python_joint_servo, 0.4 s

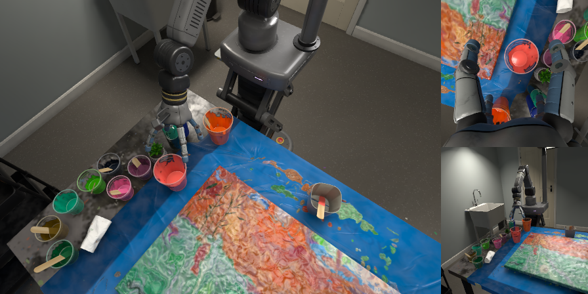R joints -5 29 103 16 24 107, 498 66 1075, 40 15 -90, -36 -88 -30, 126, tips 0 -73 123, 73 0 123, 0 72 123, -73 0 123. Torso joints 341. Camera 673 403 1687, -34 -33 -88, -62 78 -5
arm.servo_j([-0.082, 0.498, 1.799, 0.278, 0.427, 1.861])
arm.gripper.move(0.126)
arm.move_thumb(0.000, -0.073, 0.123)
arm.move_index(0.073, 0.000, 0.123)
arm.move_middle(0.000, 0.072, 0.123)
arm.move_ring(-0.073, 0.000, 0.123)
torso.move(0.341)

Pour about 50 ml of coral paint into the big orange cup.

arm.servo_j([-0.053, 0.682, 1.725, 0.349, 0.319, 1.796])
arm.move_thumb(0.000, -0.073, 0.124)
arm.move_index(0.072, 0.000, 0.123)
arm.move_middle(0.000, 0.073, 0.123)
arm.move_ring(-0.072, 0.000, 0.123)
